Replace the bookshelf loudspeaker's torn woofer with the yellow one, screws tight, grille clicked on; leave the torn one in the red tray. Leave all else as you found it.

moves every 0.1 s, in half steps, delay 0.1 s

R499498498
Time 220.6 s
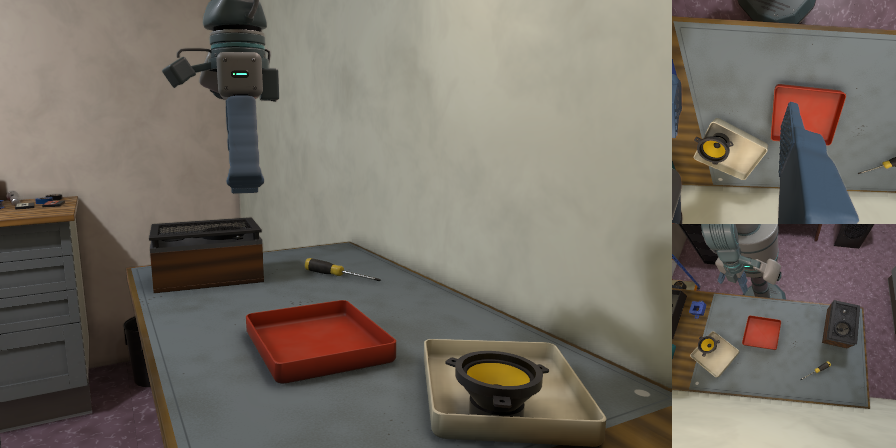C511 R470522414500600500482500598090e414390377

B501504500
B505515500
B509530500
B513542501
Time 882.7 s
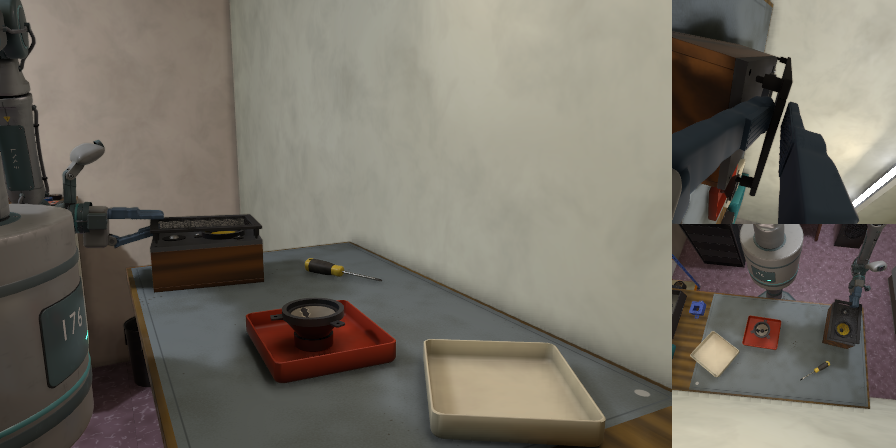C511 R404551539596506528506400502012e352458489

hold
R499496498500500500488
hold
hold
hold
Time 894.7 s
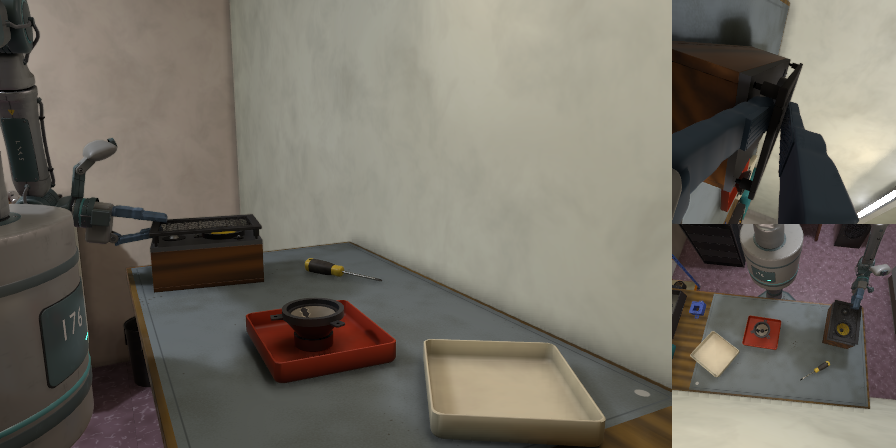C511 R405553541596517522517401504012e354456489

hold
hold
hold
hold
hold
hold
hold
R499500498
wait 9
R499498498
hold
hold
R499498498
hold
hold
R499498496
R497498497
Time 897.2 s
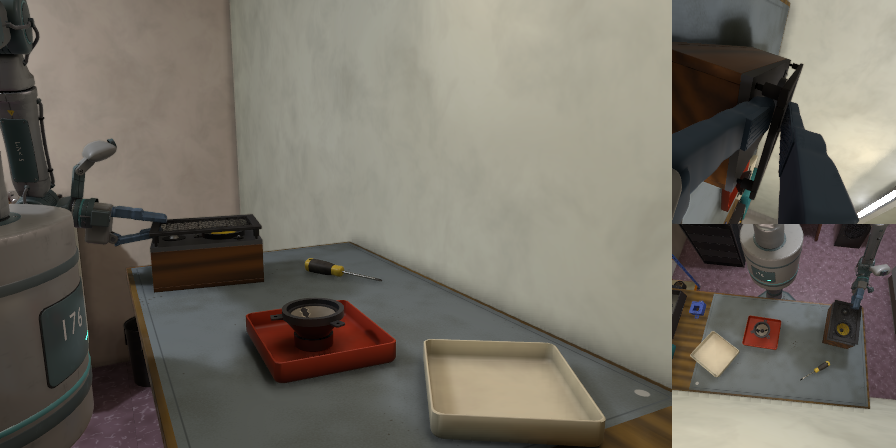C511 R404554541596517522517401504012e354457489

R497498497
R497498497
R494498496
R494498496
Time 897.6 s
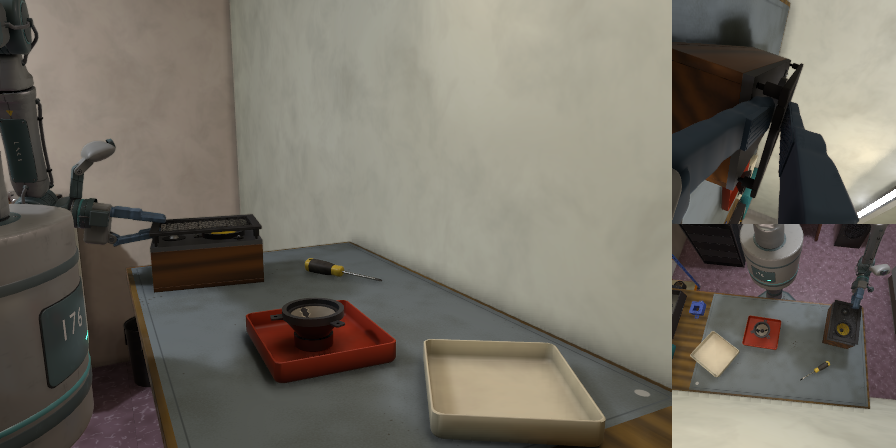C511 R404554541596517522517401504012e353457489

R492498497
R490498496
R487496494
R486496493
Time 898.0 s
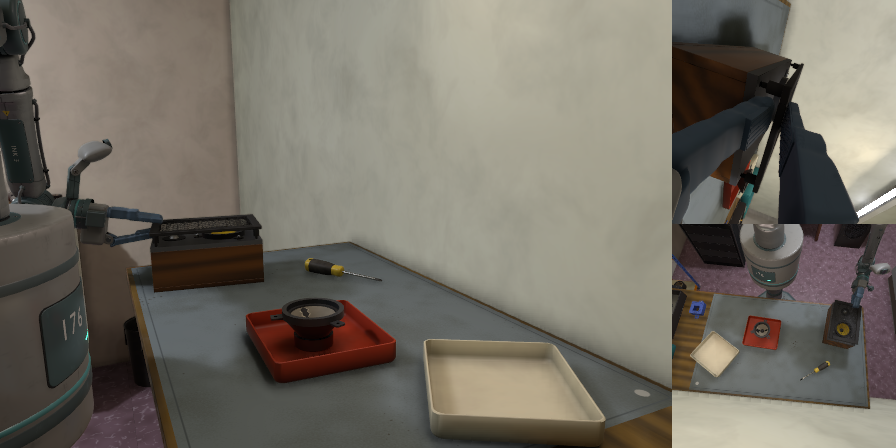C511 R402554540596517522517401504012e352457489

R482498492
R477498492
R477498492
R482496492
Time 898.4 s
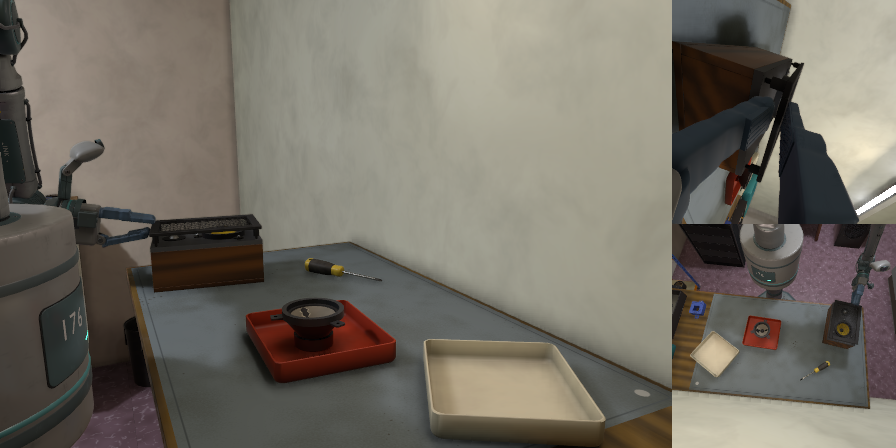C511 R398554539596517522517401504012e349457488

R490496496
hold
hold
hold
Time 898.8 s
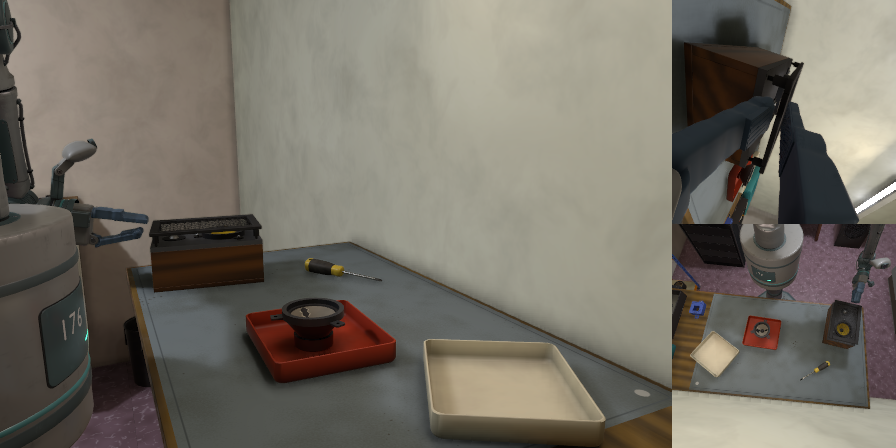C511 R395553539596517522517401504012e347457487

R500484496501500502488
R498472494500500504500
R500466494496498512500
R503472490494498522500
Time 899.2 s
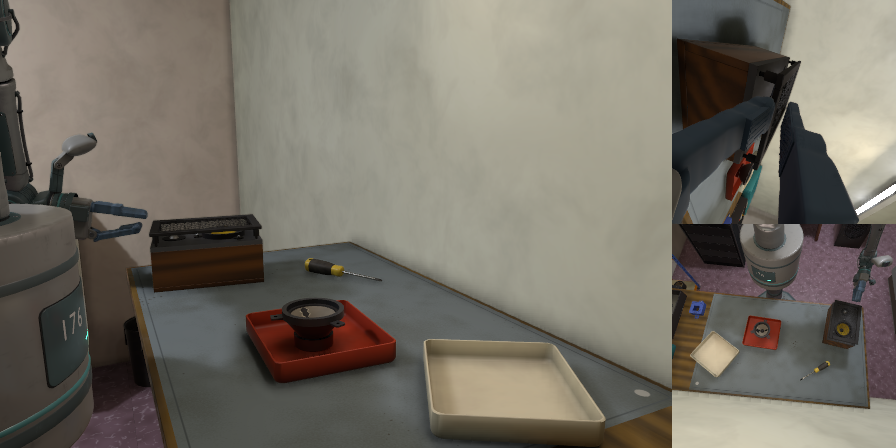C511 R395551538596519522518402504012e348453486

R508480488492500533500
R512488487490500545500
R515496483486498553500
R516500481486498557500
